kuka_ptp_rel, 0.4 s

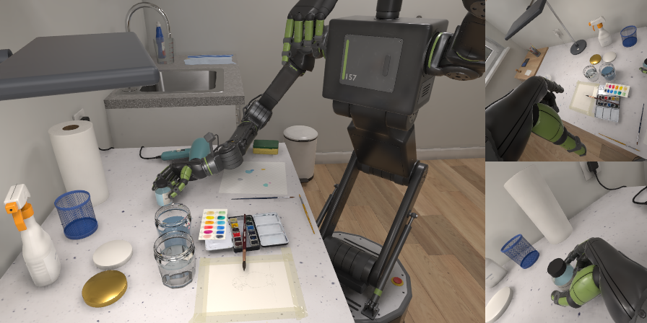R joints 18 30 -33 86 -35 -61 157, 607 -341 41, 91 8 -40, 9 -100 0, 36, tips 15 10 125, 15 78 125, 6 43 74, -10 40 66, -21 39 60. L joints 121 16 -80 100 85 -99 84, 427 -16 429, 0 0 -100, -100 0 0, 72, tips 15 12 123, 15 -105 124, 6 -43 74, -10 -40 66, -21 -39 59. Torso joints 399. Camera 1053 384 565, -65 -60 -47, -67 74 -2

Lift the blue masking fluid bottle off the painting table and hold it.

R: PTP_REL {A1 0.03, A2 -0.03, A3 -0.01, A4 -0.25, A5 -0.07, A6 0.17, A7 0.12}
R: GRIP(26.7)
R: SET_thumb({thumb_x -0.1, thumb_y 4.7, thumb_z 0.0})
R: SET_index({index_x 0.1, index_y -6.1, index_z 0.0})
L: GRIP(71.6)
